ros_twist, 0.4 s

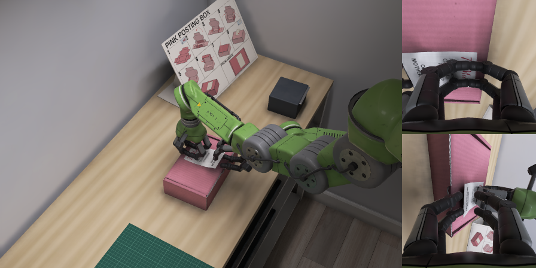R 533 235 105, 58 53 -61, 45 41 79, 20, tips 18 -19 146, 18 17 145, -18 17 145, -18 -18 146. L 621 289 68, -1 -1 -100, 85 53 -2, 0, tips 18 5 128, 18 -5 129, -18 -5 129, -18 5 128. Base. Camera -278 784 1287, 58 -34 -74, -51 -86 0

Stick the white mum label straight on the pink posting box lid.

right_twist: {linear: {x: -0.025, y: -0.075, z: 0.028}, angular: {x: -0.10, y: 0.13, z: -0.17}}
right_gripper: {position: 0.033}
right_thumb: {thumb_x: 0.001, thumb_y: -0.008, thumb_z: 0.001}
right_index: {index_x: 0.000, index_y: 0.009, index_z: 0.001}
right_middle: {middle_x: 0.000, middle_y: 0.010, middle_z: 0.001}
right_ring: {ring_x: 0.000, ring_y: -0.010, ring_z: 0.000}
left_twist: {linear: {x: -0.002, y: 0.011, z: 0.009}, angular: {x: 0.00, y: 0.00, z: 0.00}}
left_gripper: {position: 0.000}
left_thumb: {thumb_x: 0.000, thumb_y: 0.000, thumb_z: 0.000}
left_index: {index_x: 0.000, index_y: 0.000, index_z: 0.000}
left_middle: {middle_x: 0.000, middle_y: 0.000, middle_z: 0.000}
left_ring: {ring_x: 0.000, ring_y: 0.000, ring_z: 0.000}
cmd_vel: {linear: {x: 0.000, y: 0.000}, angular: {z: -0.002}}
